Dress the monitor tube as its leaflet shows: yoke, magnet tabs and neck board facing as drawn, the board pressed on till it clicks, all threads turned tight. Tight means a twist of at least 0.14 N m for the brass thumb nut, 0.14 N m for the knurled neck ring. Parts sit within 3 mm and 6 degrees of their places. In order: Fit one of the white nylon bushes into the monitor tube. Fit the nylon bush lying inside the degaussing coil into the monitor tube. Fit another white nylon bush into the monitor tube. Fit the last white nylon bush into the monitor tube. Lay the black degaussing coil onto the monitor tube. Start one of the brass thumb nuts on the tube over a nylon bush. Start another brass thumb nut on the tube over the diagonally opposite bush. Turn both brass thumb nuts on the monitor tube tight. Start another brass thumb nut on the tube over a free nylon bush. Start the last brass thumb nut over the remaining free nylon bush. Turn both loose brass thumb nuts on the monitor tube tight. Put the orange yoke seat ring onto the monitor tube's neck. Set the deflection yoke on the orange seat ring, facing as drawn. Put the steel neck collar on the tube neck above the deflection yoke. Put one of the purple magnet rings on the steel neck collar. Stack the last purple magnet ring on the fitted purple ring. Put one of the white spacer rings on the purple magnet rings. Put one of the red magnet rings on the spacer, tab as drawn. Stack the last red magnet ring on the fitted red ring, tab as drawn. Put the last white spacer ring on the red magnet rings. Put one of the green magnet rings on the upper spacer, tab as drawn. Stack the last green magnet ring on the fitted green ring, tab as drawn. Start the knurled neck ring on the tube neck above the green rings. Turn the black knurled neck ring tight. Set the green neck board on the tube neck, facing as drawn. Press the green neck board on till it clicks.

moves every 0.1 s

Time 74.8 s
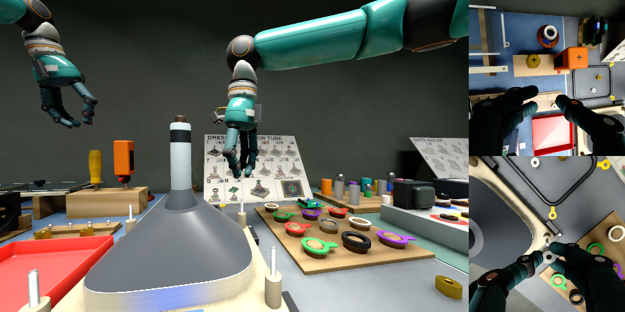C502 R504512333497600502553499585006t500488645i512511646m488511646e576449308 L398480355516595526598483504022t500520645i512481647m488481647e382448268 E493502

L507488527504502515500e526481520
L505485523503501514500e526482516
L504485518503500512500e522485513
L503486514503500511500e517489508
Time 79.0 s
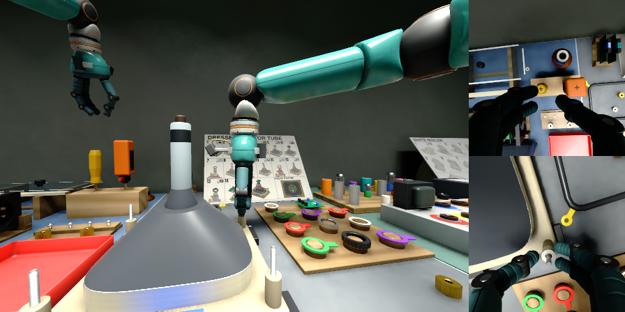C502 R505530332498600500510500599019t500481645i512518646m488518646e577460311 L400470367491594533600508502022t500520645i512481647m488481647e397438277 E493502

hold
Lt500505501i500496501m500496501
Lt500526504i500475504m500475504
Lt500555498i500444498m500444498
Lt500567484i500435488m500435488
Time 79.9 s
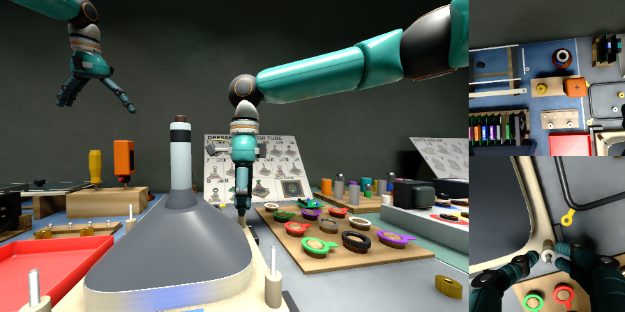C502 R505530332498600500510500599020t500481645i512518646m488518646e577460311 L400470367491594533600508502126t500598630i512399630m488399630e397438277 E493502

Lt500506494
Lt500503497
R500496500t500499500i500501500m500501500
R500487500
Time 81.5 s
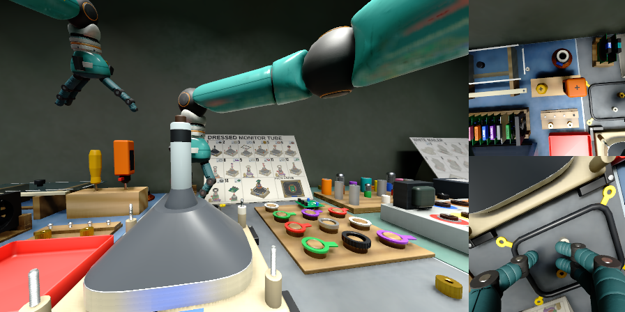C502 R473531349500600499401500517022t500480645i512519647m488519646e539467311 L400470367491594533600509502126t500602626i512398629m488398629e398438277 E493502

R481513510501473500500
R487512507501484500500
R493509504501493500500
R497504502
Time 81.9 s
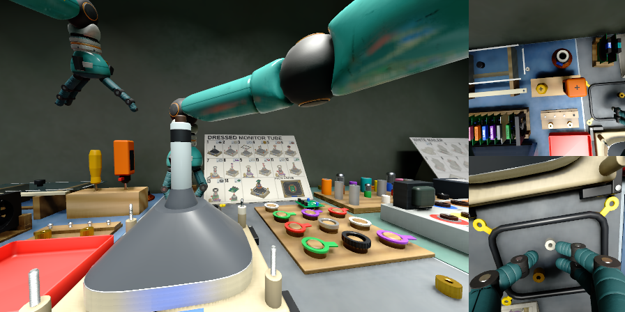C502 R468536351500600500400500495022t500480645i512519647m488519646e529472308 L400470367491594533600509502126t500602626i512398629m488398629e398438277 E493502

hold
hold
hold
R499506500
R498513500
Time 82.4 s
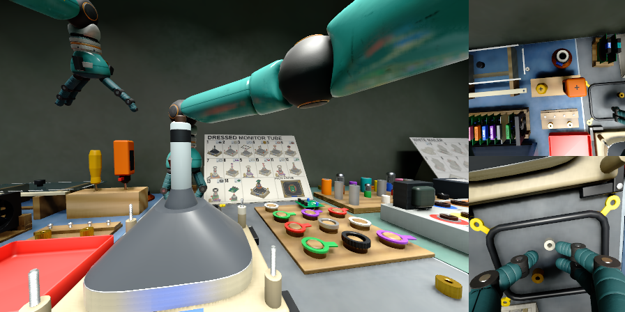C502 R468537351500600500400500495022t500480645i512519647m488519646e528472308 L400470367491594533600508502126t500602626i512398629m488398629e397438277 E493502

R498518499
R498519500
R499516500
R500510500
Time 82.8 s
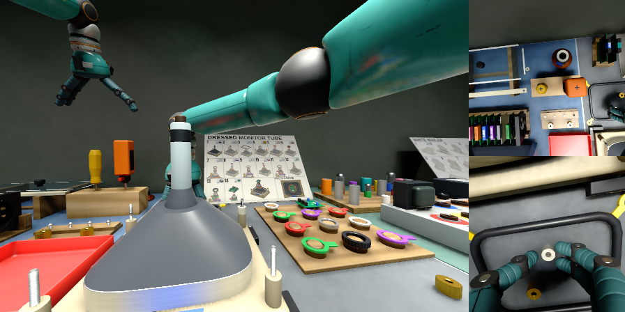C502 R468544351500600500400500495022t500480645i512519647m488519646e527477307 L400470367491594533600508502126t500602626i512398629m488398629e398438277 E493502

R500505500
hold
hold
Rt500504500i500496500m500496500
Rt500505500i500495500
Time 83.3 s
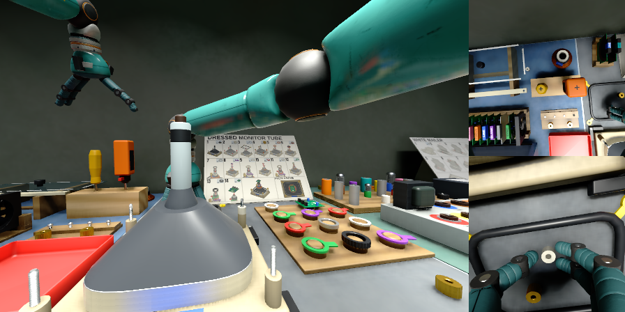C502 R467545351500600500400500495020t500481645i512518647m488518646e527477307 L400470367491594533600508502126t500602626i512398629m488398629e397438277 E493502

Rt500505500i500495500m500496500
Rt500505500i500495500m500495500
Rt500505500i500495500
Rm500495500
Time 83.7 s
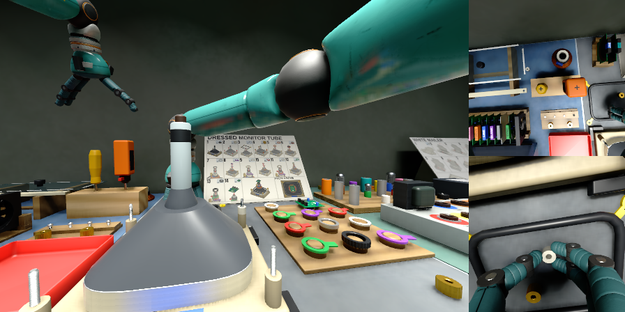C502 R467545351500600500400500495009t500487646i512513647m488513647e527477307 L400470367491594533600508502126t500602626i512398629m488398629e397438277 E493502

Rt500504498i500497499m500498499
R500500500t500509495i500493496m500494497
Rt500513494i500490496m500492496
Rt500511495i500491496
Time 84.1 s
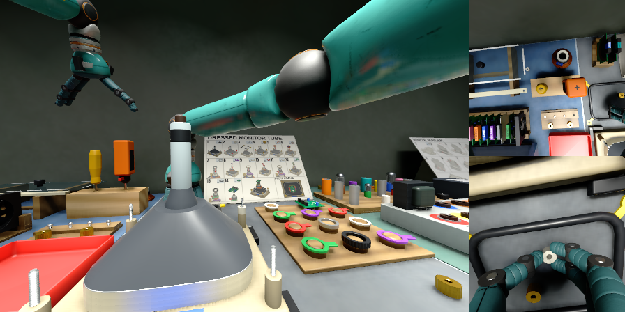C502 R467545351500600500400500495006t500488645i512512646m488512646e527477307 L400470367491594533600508502126t500602626i512398629m488398629e398438277 E493502

Rt500512495i500490496m500491497
Rt500511495
hold
R500498500
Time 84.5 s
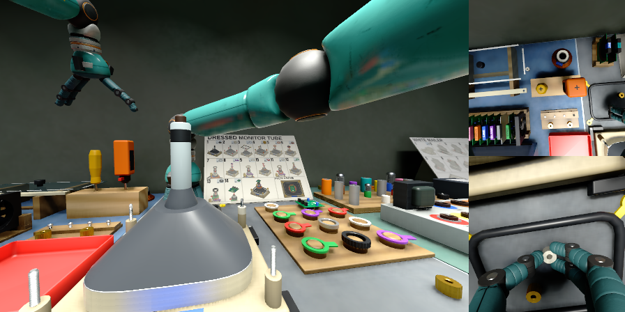C502 R468545351500600500400500495006t500489645i512512646m488512646e527477307 L400470367491594533600508502126t500602626i512398629m488398629e398438277 E493502

R500491500
R502482501500499501500
R513473505500496500500e517481505
R526466508500492500500
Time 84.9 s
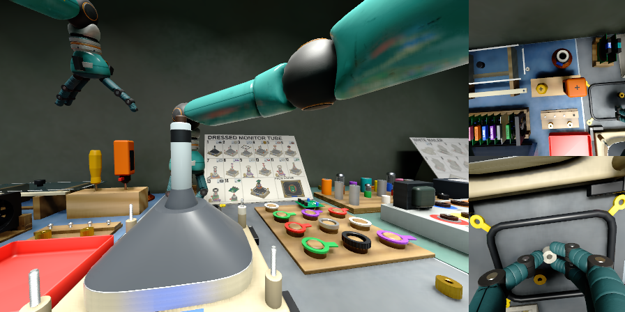C502 R471536353500600500400500491006t500489645i512512646m488512646e530473309 L400470367491594533600508502126t500602626i512398629m488398629e398438277 E493502

R537462502500490500500
R544462492500489500500
R545465479500488500500
R543470468500488500500e559479501
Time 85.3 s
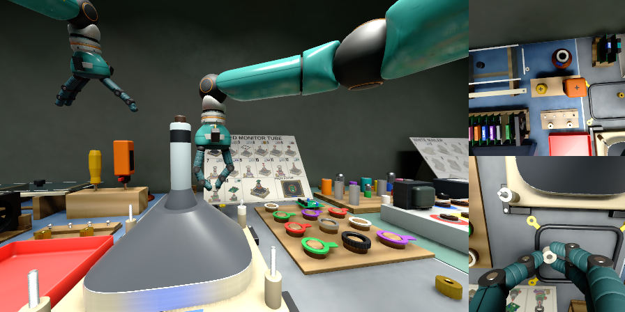C502 R489521347499600501403500474006t500489645i512512646m488512646e553463313 L400471367491594533600508502126t500602626i512398629m488398629e397438277 E493502

R539477459499489499500e554481496
R535482452499489499500e548485493
R531489447499488499500e543490492
R526493444499488500500e536491490
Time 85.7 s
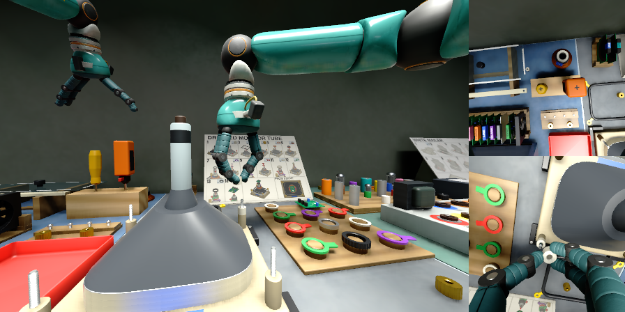C502 R504514326500600501409500458006t500489645i512512646m488512646e575456310 L400470367492594533600508502126t500602626i512398629m488398629e397438277 E493502

R520500441499488500500e529494491
R515503441499489500500
R509508445499490499500
R503510451499491499500
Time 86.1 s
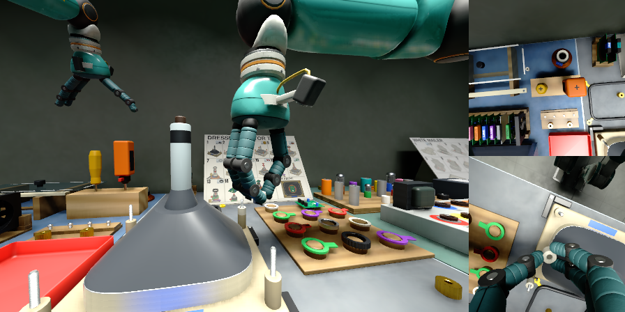C502 R510516301500600501417501444006t500489645i512512646m488512646e584455307 L400471367491594533600508502126t500602626i512398629m488398629e397438277 E493502

R500509464
R499507477
R499504489
hold
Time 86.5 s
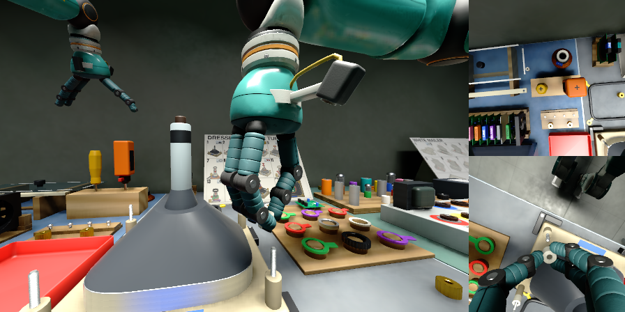C502 R510518292500600500419500442006t500489645i512512646m488512646e582455308 L400471367491594533600508502126t500602626i512398629m488398629e397438277 E493502

hold
hold
R503506497
R505514494e504504500
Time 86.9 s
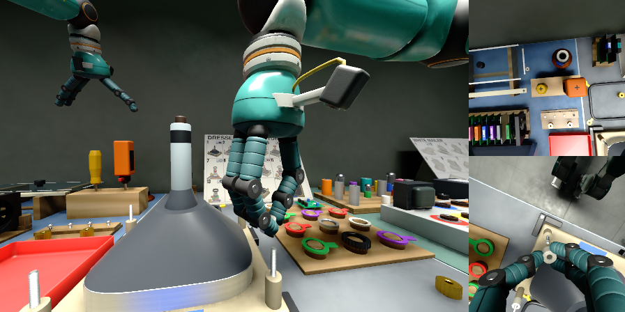C502 R511520291500600500419500442006t500489645i512512646m488512646e583456308 L400471367491594533600508502126t500602626i512398629m488398629e397438277 E493502

R504522495
R502526498
R500523499
R500516500t500508497i500492497m500493497
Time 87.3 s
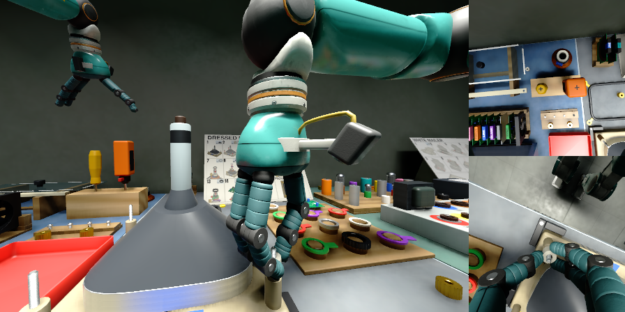C502 R511530290500600500419500442006t500488645i512512646m488512646e583461309 L400471367491594533600508502126t500602626i512398629m488398629e397438277 E493502

R500508500t500503499i500497499m500498499
Rt500499500i500501500m500501500
Rt500498500i500502500m500502500
Rt500497500i500504500m500503500
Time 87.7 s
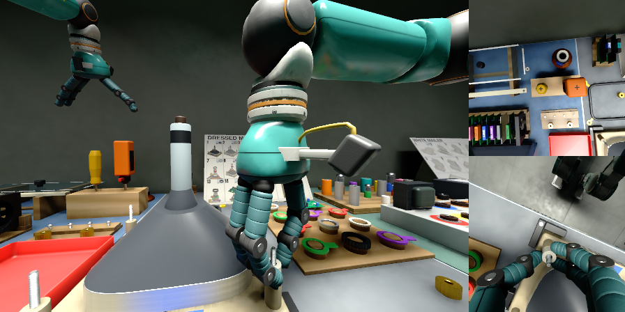C502 R511531290500600500419500442010t500486645i512513646m488513646e583463309 L400471367491594533600508502126t500602626i512398629m488398629e397438277 E493502

Rt500496500i500504500m500504500
Ri500504500m500504500
hold
Rt500498500
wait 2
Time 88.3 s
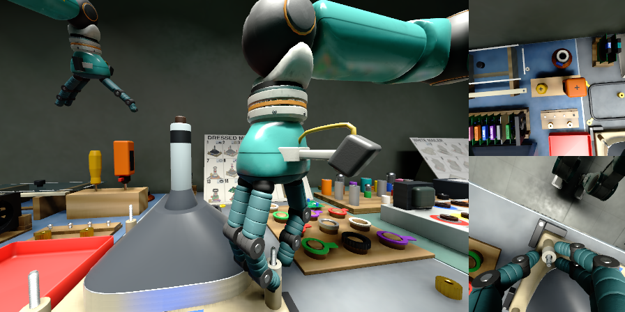C502 R511531290500600500419500442019t500481645i512518646m488517646e583463309 L400471367491594533600508502126t500602626i512398629m488398629e397438277 E493502

hold
R500491500 L498501496498498500500
R502481501 L495503491496496499500
R512472506501503501500 L491505485493493497500
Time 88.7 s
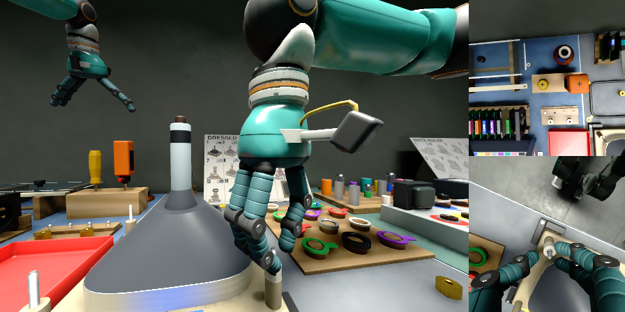C502 R512525291500600500418500442019t500481645i512518646m488518646e584460309 L399472364491595528600508505126t500602626i512398629m488398629e397438277 E493502

R525467511501507501500 L489508480490490496500
R539467517502510500500e546480474 L488509478488489496500
R549470522502512500500e553483465 L487511477488489495500
R553472524502514501500e554487458 L487512478489489495500
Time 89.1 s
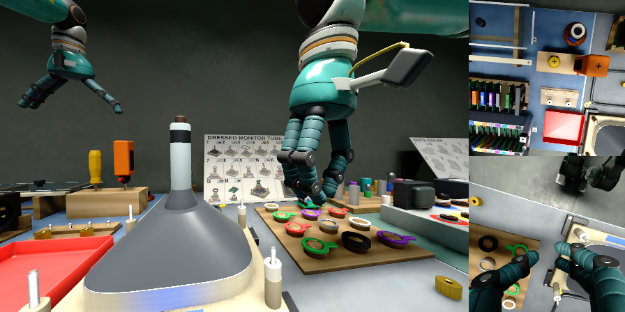C502 R530511299499600503410500456020t500481645i512518646m488518646e602452297 L393476354495599511598503521126t500602626i512398629m488398629e396439277 E493502

R554472524503514501500e548490455 L488512480490489495500
R554473524503513500500e540493456 L491511485492492496500
R553474524503513499500e532494459 L495509491495496497500
R554474524502514499500 L497505496
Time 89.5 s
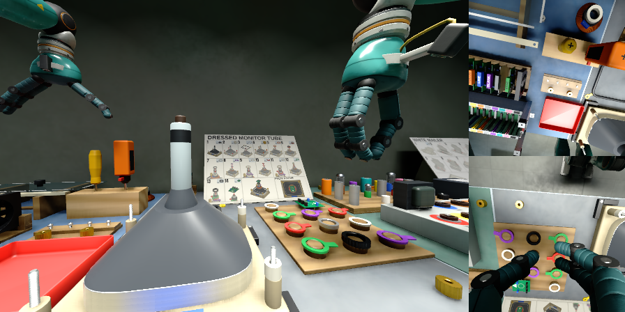C502 R554499310499600508403501475020t500481645i512518646m488518646e621449278 L390480348500600500595500530126t500602626i512398629m488398629e394442276 E493502

R554475524502514500500 L499502498
R554475525503513500500
R554475525503513499500
R553475524503514499500 L500500501
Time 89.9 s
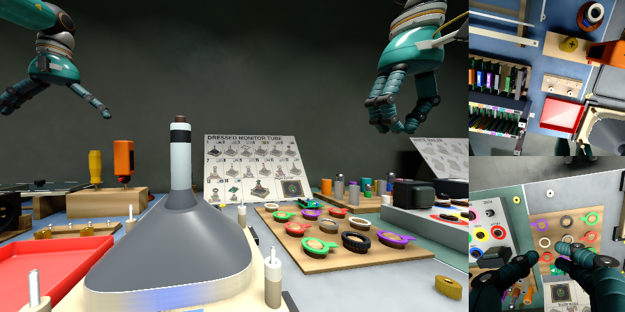C502 R578488321501599511400501496020t500481645i512518646m488518646e628448265 L390480348500600500595500530126t500602626i512398629m488398629e393442276 E493502

R553476524503514499500
R554476525503513498500
R554476525503513498500
R553477525503514499500
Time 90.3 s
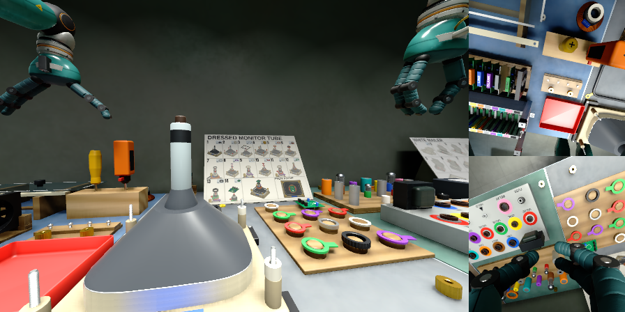C502 R602478332505599515401502516020t500481645i512518646m488518646e630448261 L390480348500600500595500530126t500602626i512398629m488398629e394442276 E493502

R553478526503514499500
R554478526502513498500
R553479526502513498500e490495517
R549481524502511498500e487493520
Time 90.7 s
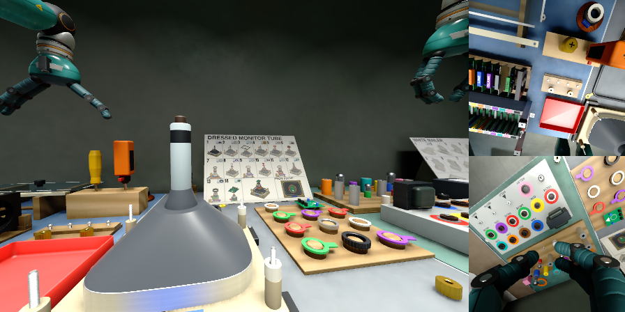C502 R625468342509598516407503536020t500481645i512518646m488518646e627448267 L390480348500600501595500530126t500602626i512398629m488398629e394442276 E493502

R544484522502508498500e485493522
R532491517502505498500
R520495511
R510498506
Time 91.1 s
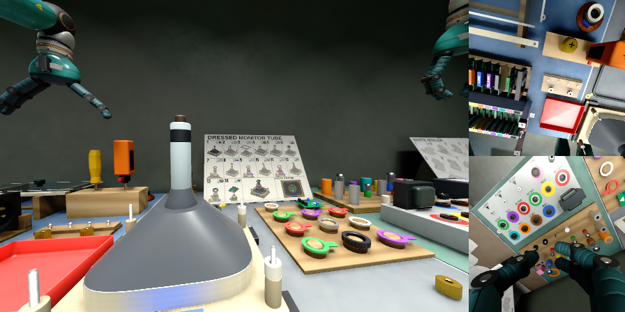C502 R638464348511598517409503541020t500481645i512518646m488518646e622445274 L390480348500600501595500530126t500602626i512398629m488398629e394442276 E493502

hold
R500500501500500499500
hold
hold
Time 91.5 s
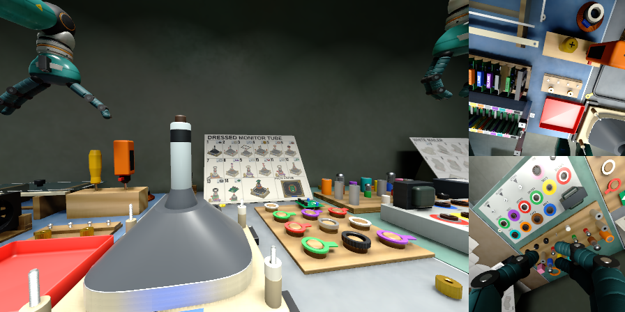C502 R639464349512598517409504541020t500481645i512518646m488518646e621445275 L390480348500600500595500530126t500602626i512398629m488398629e394442276 E493502

B501503496
B502509490
B504515483
B506521477
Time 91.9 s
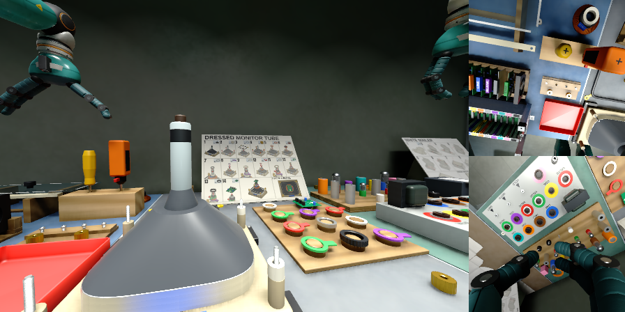C502 R639464349512598517409504541020t500481645i512518646m488518646e622445276 L390480348500600501595500530126t500602626i512398629m488398629e394442275 E493502

B508526472
B509529467
B510532464
B510534462
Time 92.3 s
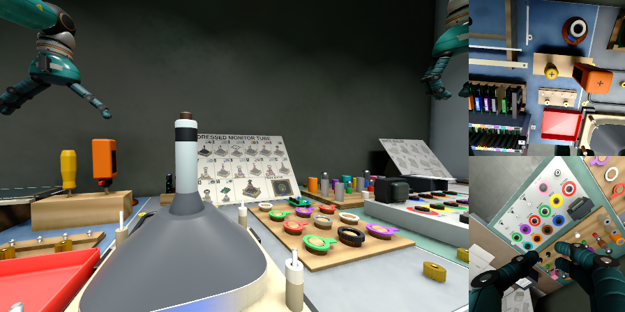C502 R639464349512598517409504541020t500481645i512518646m488518646e622445277 L390480348500600500595500530126t500602626i512398629m488398629e395442274 E493502

B510534461
B510533462
B510532464
B509529467
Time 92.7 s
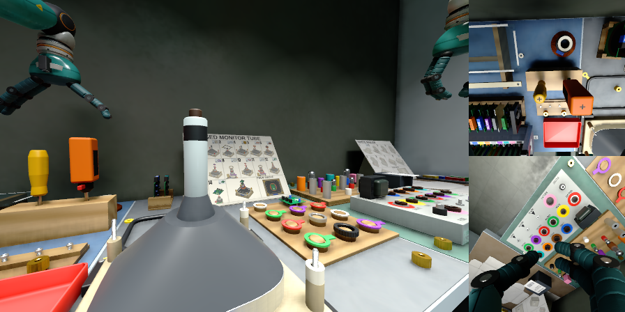C502 R639464349512598517409504541020t500481645i512518646m488518646e622445276 L390480348500600500595500530126t500602626i512398629m488398629e395442275 E493502

B507525472
B505520477
B504515483
B503509490
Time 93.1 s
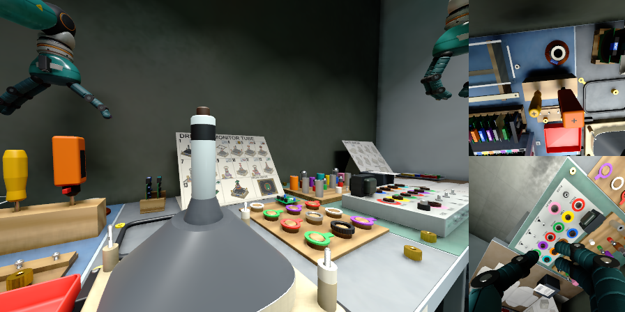C502 R638464349512598517409504541020t500481645i512518646m488518646e622445275 L390480348500600500595500530126t500602626i512398629m488398629e394442276 E493502

hold
hold
hold
hold
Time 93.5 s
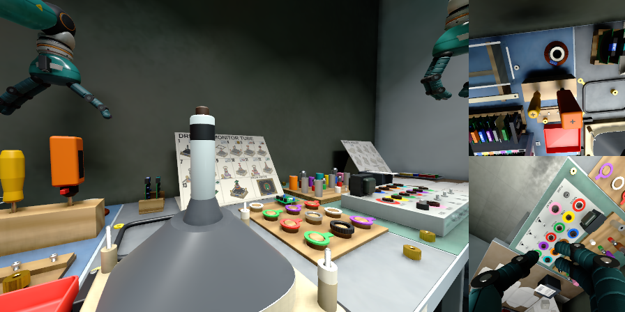C502 R639464349512598517409504541020t500481645i512518646m488518646e621445275 L390480348500600500595500530126t500602626i512398629m488398629e394442276 E493502

hold
hold
hold
L501508500
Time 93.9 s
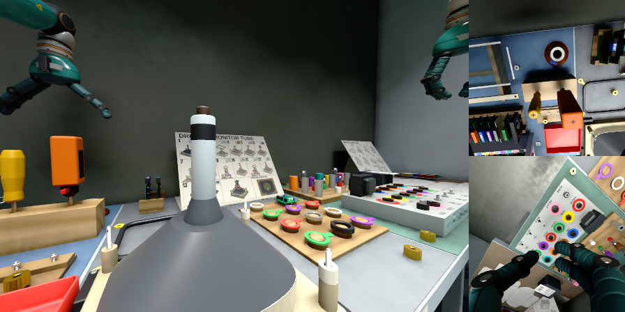C502 R639464349512598517409504541020t500481645i512518646m488518646e621445275 L390480348500600501595500530126t500602626i512398629m488398629e394442276 E493502

L502518500
L502531500500499501500
L503540500499499501500
L504545500499499501500
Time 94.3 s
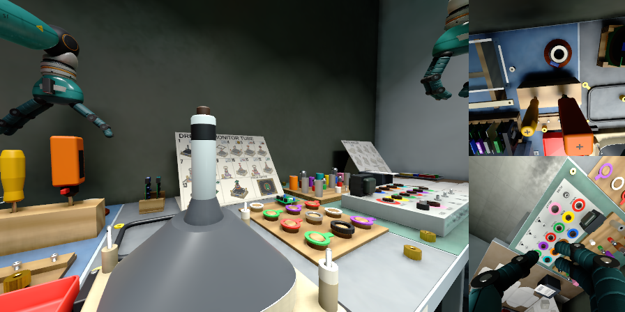C502 R638464349512598517409504541020t500481645i512518646m488518646e621445275 L391495348498600499595502531126t500602626i512398629m488398629e390446275 E493502

L505547500500499501500
L503548500500499501500
L502548500
L502547500
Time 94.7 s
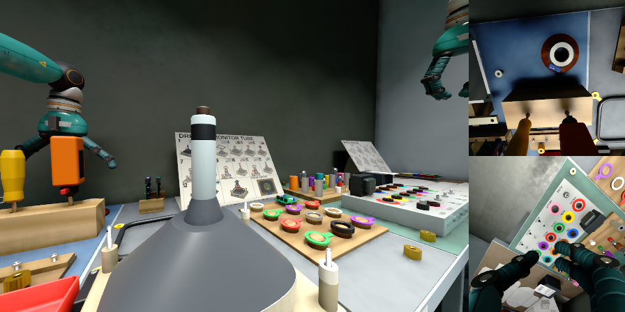C502 R638464349512598517409504541020t500481645i512518646m488518646e621445275 L393516348497600499595503532126t500602626i512398629m488398629e386454275 E493502

L501543500e498513502
L500534500e499510502
L500525500
L499520500
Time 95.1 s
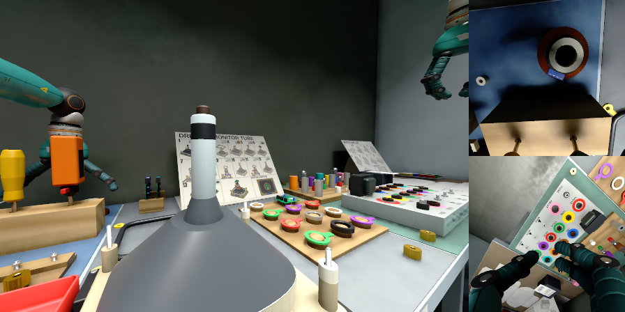C502 R639464349512598517409504541020t500481645i512518646m488518646e621445275 L393530348498600499595503532126t500602626i512398629m488398629e385460275 E493502

L500515500
L500509500
hold
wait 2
L499501499
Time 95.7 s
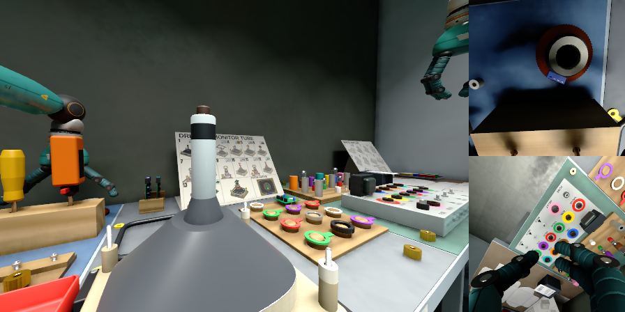C502 R638464349512598517409504541020t500481645i512518646m488518646e621445275 L393533348498600499595503532126t500602626i512398629m488398629e385462276 E493502

L498503499
L498505499
L498505499
L498505499
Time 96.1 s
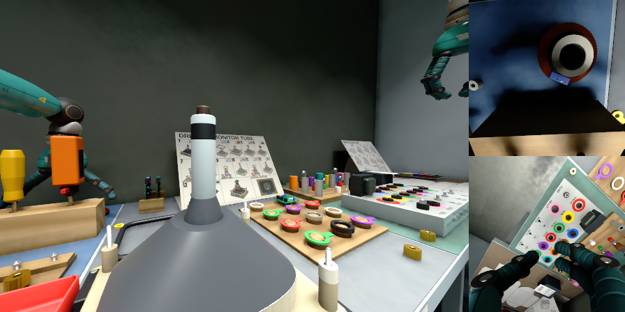C502 R638464349512598517409504541020t500481645i512518646m488518646e621445275 L392535348498600499595503532126t500602626i512398629m488398629e385462275 E493502

L498505499
L498505499
L497505499
L497505499
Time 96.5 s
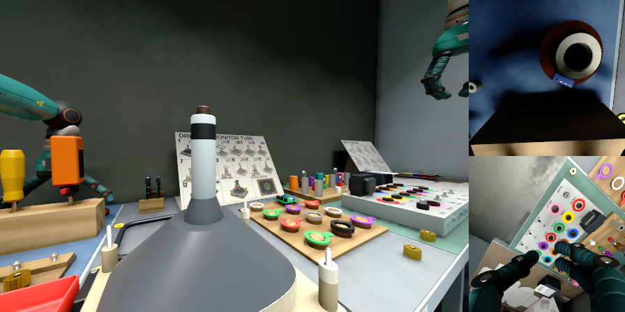C502 R638464349512598517409504541020t500481645i512518646m488518646e621445275 L391537347498600499595503532126t500602626i512398629m488398629e385463275 E493502

L497505499
L498505498
L497505498
L496504499
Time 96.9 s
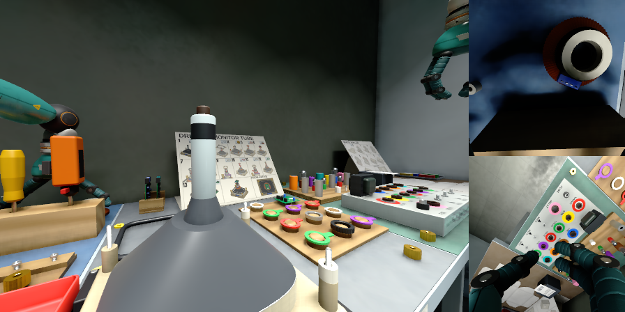C502 R638464349512598517409504541020t500481645i512518646m488518646e621445275 L390539347498600499595503532126t500602626i512398629m488398629e384464275 E493502

L496504499
L497504499
L497505499
L497505499
